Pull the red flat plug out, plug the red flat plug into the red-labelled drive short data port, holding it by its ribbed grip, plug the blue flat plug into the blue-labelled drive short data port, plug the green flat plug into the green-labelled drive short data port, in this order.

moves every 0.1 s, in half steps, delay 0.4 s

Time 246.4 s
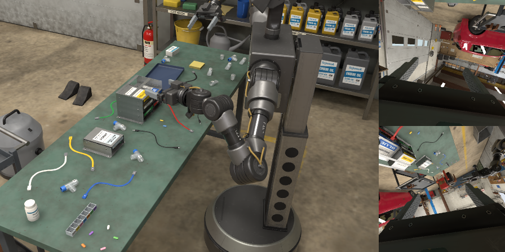C535 R517679690452550428574479436110e583642794 L476694580429513569430497429110e557729503

hold
B499500504
B495500515
B489500531
L506498496 B484499545
R507498494 B480499557
R504498495 L506500496 B477499565
L503500499 B476498570
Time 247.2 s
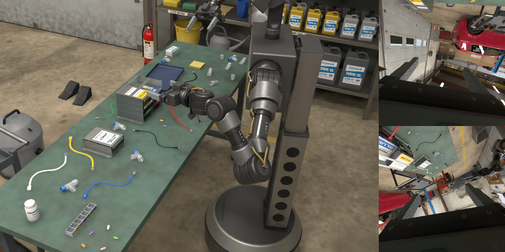C535 R517680687454550427575478438110e581642794 L479694576427513567432497427110e560729502

B475498573
B475498569
B477499562
B480499556
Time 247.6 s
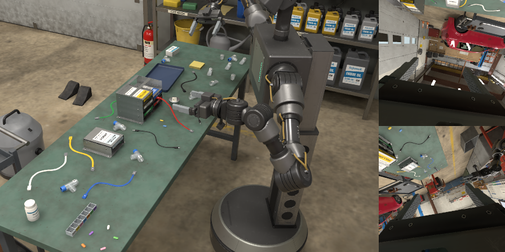C535 R521679669467550420585479452110e566642787 L504694553416513553446497416110e593730496

B484499547
B489499533
B494500517
L493500502
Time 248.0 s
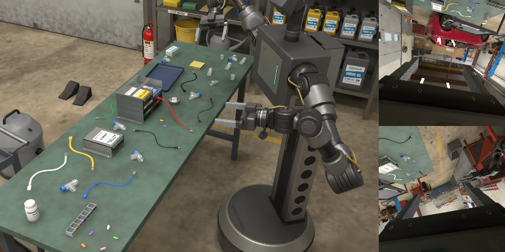C535 R530679651484550415593479470110e549642775 L537694534407513535464497407110e636730496

R497500503
R497500503
hold
hold
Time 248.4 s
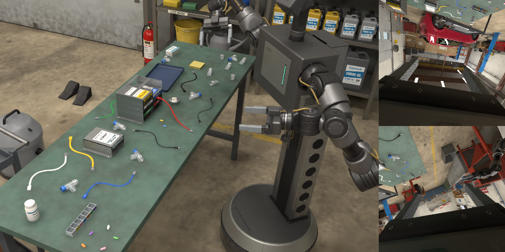C535 R534679644492550414595479479110e541642767 L551694528405513527473497404110e658730499

R493514506508496507460e492508499
R480534514515492516460e482514496
R463558525528486529460
R451578535537482539460
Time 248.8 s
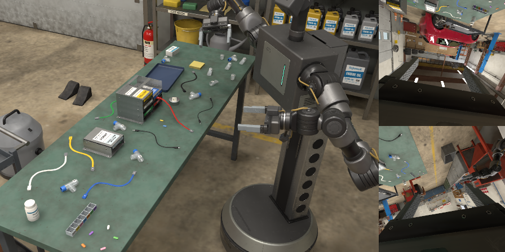C535 R533679644492550414595479478110e541642768 L550694528405513527473497404110e657729499

R445590539544476544460
R444594541548472543460
R443594545549470541470e478482456
R441594544549468540500
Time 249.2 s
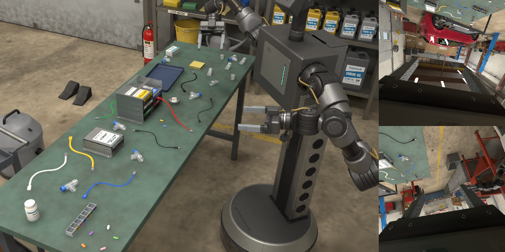C535 R528688648489560421599497484079e538644767 L550694528405513527473497404110e657729499

R440594546551466536500
R440592546554464533500
R440592546553462530500
R440590546554462528500e448514427
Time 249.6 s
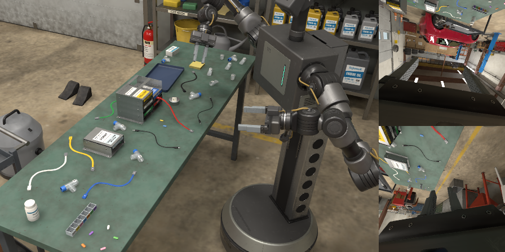C535 R516708657482579442596528509027e534642760 L550694528405513527473497404110e657729499

R440590546555462525500e445524424
R440588546554462520500e442540427
R441588544554462516500e444546426
R444586543551464512500
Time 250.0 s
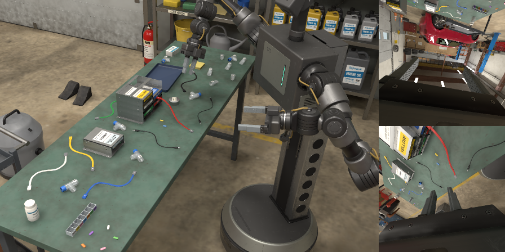C535 R504728667475591468580538546027e525641748 L550694528405513527473497404110e657729499

R445580539546468508500
R449574534538474506500
R453570530528482504500
R458564523518488504500
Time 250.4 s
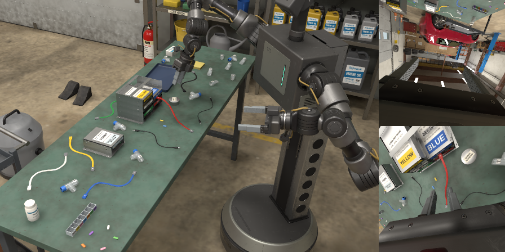C535 R491746676467595497558523578027e513649733 L550694528405513527473497404110e657729499

R468548516509494503500
R479530509504498501500
R490512503502498501500
R497504501
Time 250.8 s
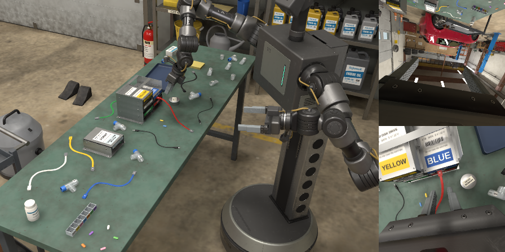C535 R481762683464592515543503590027e506659721 L550694528405513527473497404110e657729499

hold
hold
hold
R490510505
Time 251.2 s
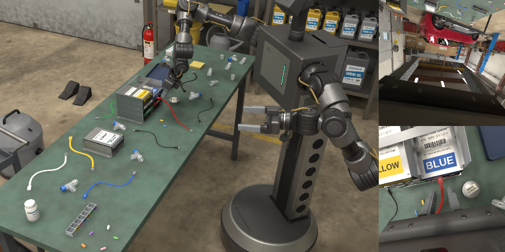C535 R477767685463591517540500592027e504665720 L550694528405513527473497404110e657729499

R479520509497502501500e495524513
R474526514e494538523
R476526513e494542523
R481522510e496534518
R487516506
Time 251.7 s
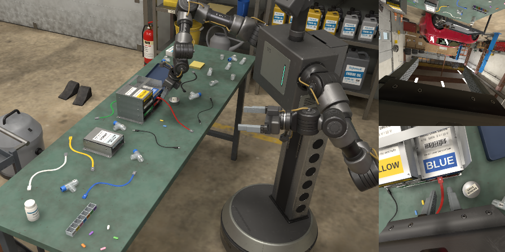C535 R477768685462591517540500592027e503665720 L550694528405513527473497404110e657729499

R495508502
hold
hold
R499500502500500500473
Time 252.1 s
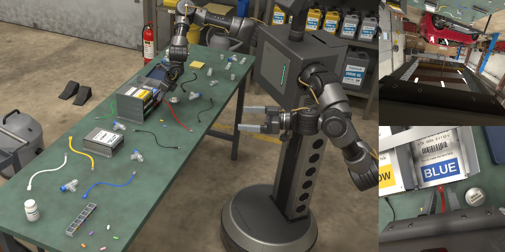C535 R472773688462591516541501591027e502673724 L550694528405513527473497404110e657729499

hold
R500500500
hold
hold
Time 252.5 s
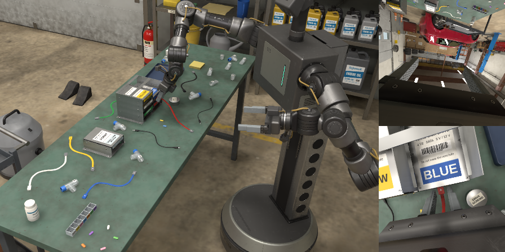C535 R471774688462591516541501591027e502674725 L550694528405513527473497404110e657729499

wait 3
R510500497
R520500492
R528500487
R533504486
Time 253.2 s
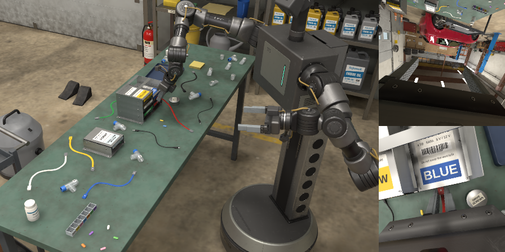C535 R471775688462591516541501591013e502674725 L550694528405513527473497404110e657729499

R521522491
R510542495502500501500
R497550501
R490542503502498501500
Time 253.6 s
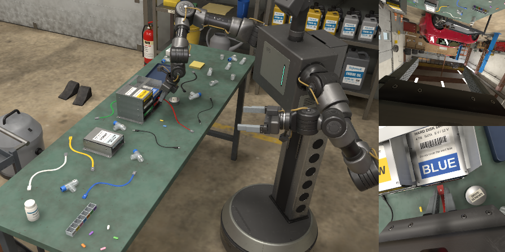C535 R474775687462591516541501591013e502674723 L550694528405513527473497404110e657729499

R490522505
R492506505
R492500504
R495500502
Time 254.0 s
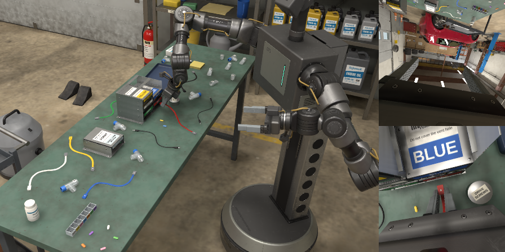C535 R476783686462591517541500591013e500679720 L550694528405513527473497404110e657729499

hold
hold
hold
hold
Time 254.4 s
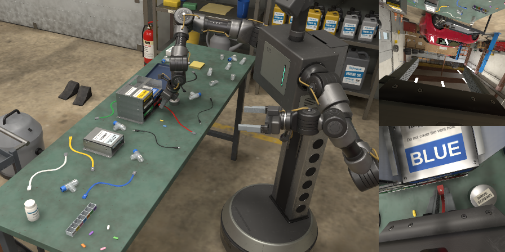C535 R474785687461591517540500592013e500681721 L550694528405513527473497404110e657729499

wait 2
R497500501
R494500504499502502500
R492500505
R490500505
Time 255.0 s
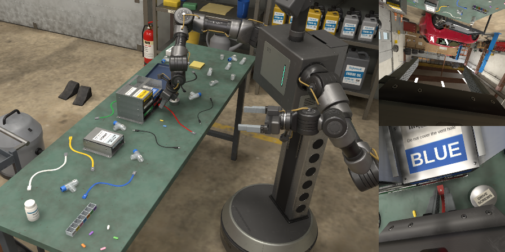C535 R474785687461591517540500592013e500681721 L550694528405513527473497404110e657729499

R490500505
R489500507
R487500506e501514515
R485500507e501516515
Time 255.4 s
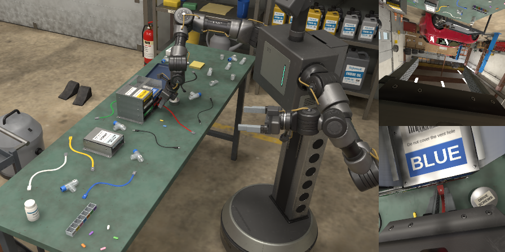C535 R473785688461590517541500591013e500682721 L550694528405513527473497404110e657729499

R482500508e501510513
R482500508
R479500509
R482500508
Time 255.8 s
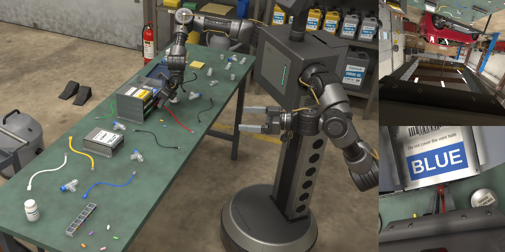C535 R472785688462591517541500591013e500683723 L550694528405513527473497404110e657729499

R481500510
R497504503500500500500
R497502503501500503500
hold
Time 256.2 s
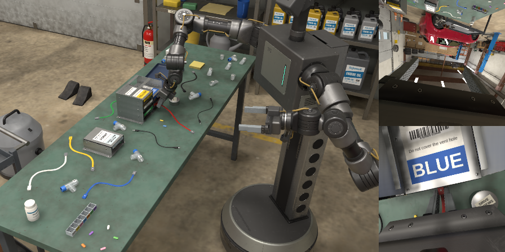C535 R471785688462591517541500591013e501684725 L550694528405513527473497404110e657729499

hold
hold
hold
R497500503501500503500
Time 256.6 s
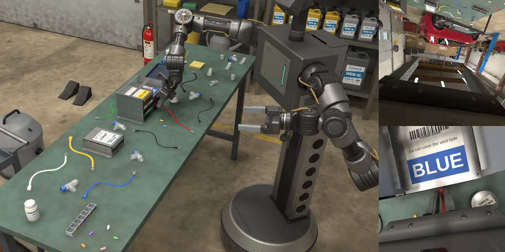C535 R471785688462591517541500591013e501684725 L550694528405513527473497404110e657729499

R499500502
R502500501
hold
hold
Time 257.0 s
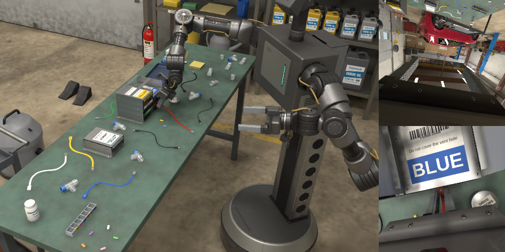C535 R471785688462591517541500591013e501684725 L550694528405513527473497404110e657729499

R502500501500500500514
hold
hold
hold
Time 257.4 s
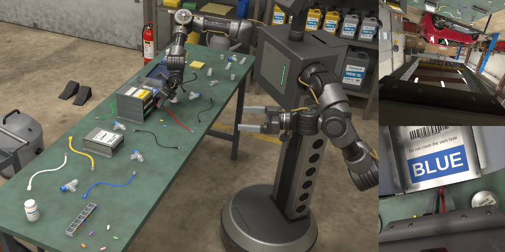C535 R471785688461590517541500591013e500684724 L550694528405513527473497404110e657729499

R502496501
R508486496
R518474492
R531458486
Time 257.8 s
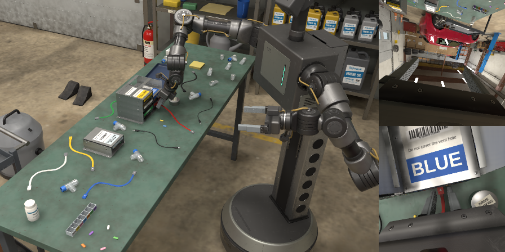C535 R471785688461590517541500591027e500684724 L550694528405513527473497404110e657729499

R538444484500498500500
R540432485501496498500e508444495
R538422489500492496500e517420495
R537412492498488495500e525410507
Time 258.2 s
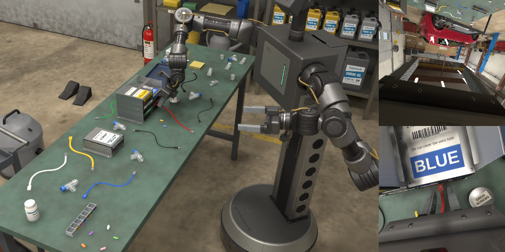C535 R474781687461590517541500591027e501682724 L550694528405513527473497404110e657729499

R536406494498486495500
R537406497498484493500
R538408501496482492500
R548420515494476493500
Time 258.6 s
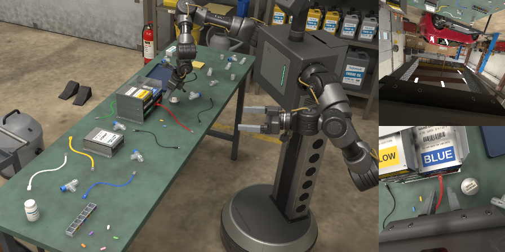C535 R481768685461591515538500593027e503671723 L550694528405513527473497404110e657729499

R557438532494472493500
R557462542494472493500
R551482542496476494500e539498578
R538494531497482497500e530502558
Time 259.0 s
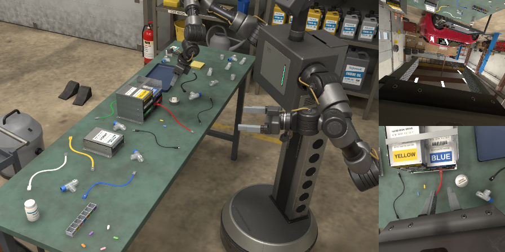C535 R488749684463593509527501596027e509655730 L550694528405513527473497404110e657729499

R521496518499488497500
R511498506
hold
R500500500
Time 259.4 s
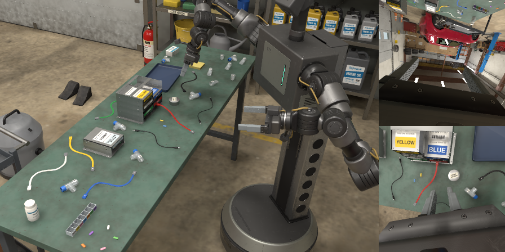C535 R501739692466594497506505600027e518651747 L550694528405513527472497404110e657730499

hold
hold
B502500499
B510500496
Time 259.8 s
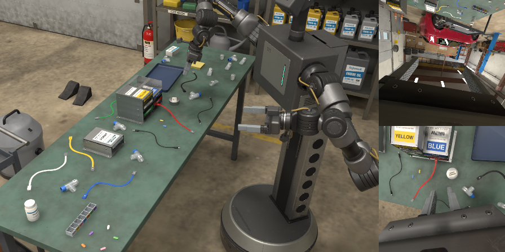C535 R503739693467594496503505600027e521652752 L550694528405513527473497404110e657729499

B522500490
B533499484
B542499479
R493504502 B551499476
B558498474
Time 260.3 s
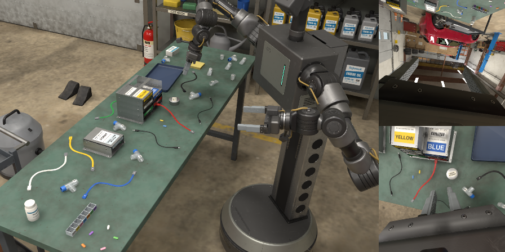C535 R502739694467594496503505600027e519652752 L549694528405513527472497404110e655729498

L497500501 B562498471
B564498472
B565498472
B565498471
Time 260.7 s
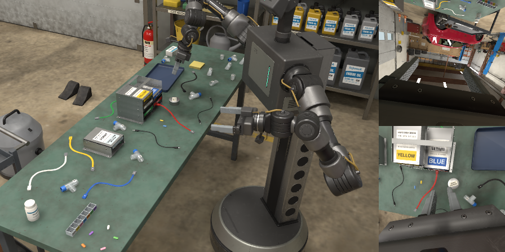C535 R487739695467594498509505599027e508652753 L524694527406513532467497406110e630729492

B561498473
B555499476
B547499481
B539499483
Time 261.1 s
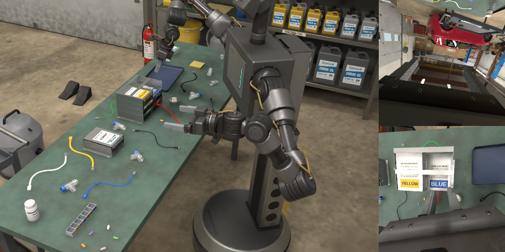C535 R465739700467594501518505598027e492652755 L487694529410513541459497409110e589729485

R504498500 L507498498 B527499487
R504498500 B516500494
R506496500499500502500
hold
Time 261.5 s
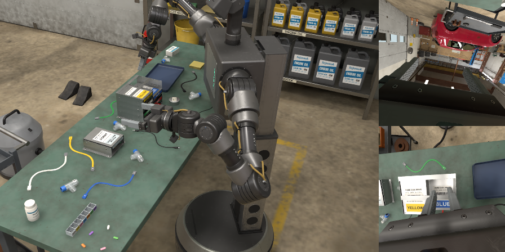C535 R445739705467594503525505597027e476652758 L454694533413513547452497412110e553729481

hold
hold
hold
hold
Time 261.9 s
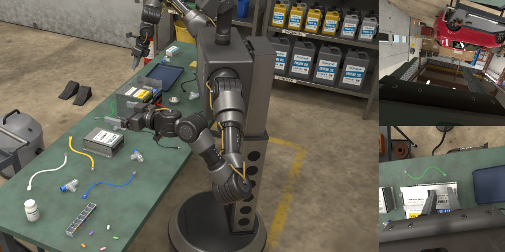C535 R439740707468594504527505596027e471652760 L444694535414513550450497414110e541729481

hold
hold
L494516498491500497460
L482536498477500494460
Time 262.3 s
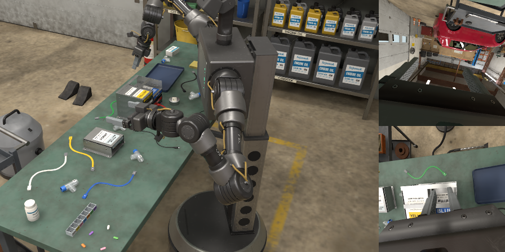C535 R440739707467594504527506596027e472652760 L445694535414513549450497414110e542729481

L467560496459500489460
L462576494450502486460
L469564493456502486460e497402473
L481544495470504489461e503406480
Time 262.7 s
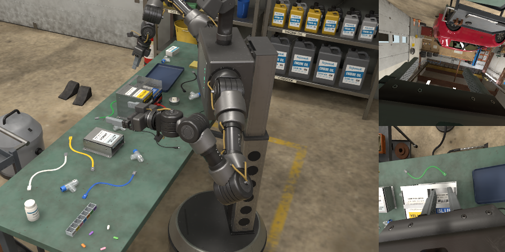C535 R440739707467594504527506596027e472652760 L444695535414515549450496414109e542729480

L488534493476502491500e499424487
L488532491477502492500e473482499
L485530494477502492500e449520505
L482534498477504492500e442522508
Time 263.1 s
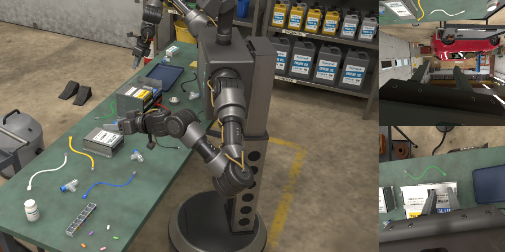C535 R440739707467594504527506596027e472652760 L438707534417534543448476418059e540713476

L477546494468506488500
L475554493459510483500
L472556494454512481500e400504523
L472558494454512479500e406486525
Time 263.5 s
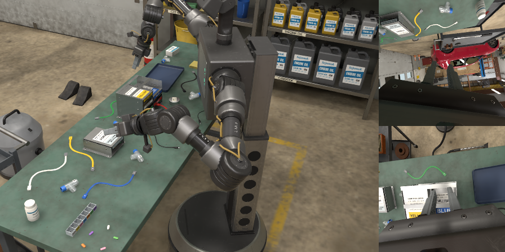C535 R440739707467594504527506596027e472652760 L434715533420548537444464425027e535707475

L473558492454514479500e422462520
L473558492455516477500e429440519
L476556491456516475500e433426520
L474560490454518474500e425426530
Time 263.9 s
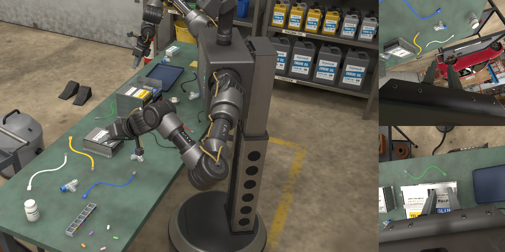C535 R440739707467594504527506596027e472652760 L429726531428565527435452441027e518710478

Re500502500 L472566490452522469500e416428544
L469572486449524464500e402432562
L465576485449526460500e394440578
L465580485451526459500e390458596
